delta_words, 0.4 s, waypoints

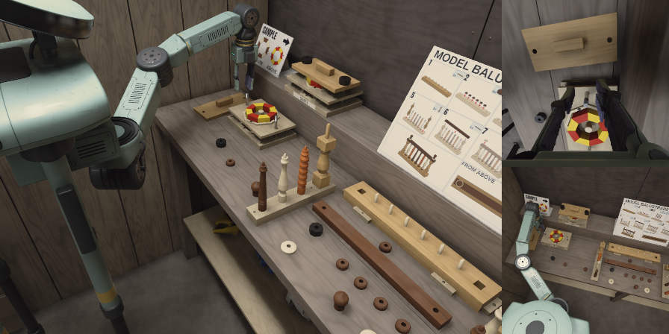R -29 638 1328, -5 100 -2, 88 5 47, 36. Base. Camera 763, 0 61 79, 100 0 0

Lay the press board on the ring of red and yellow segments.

R left 35 down 23 away 26 tipnear 1 cw 37 tipright 2 B500500500
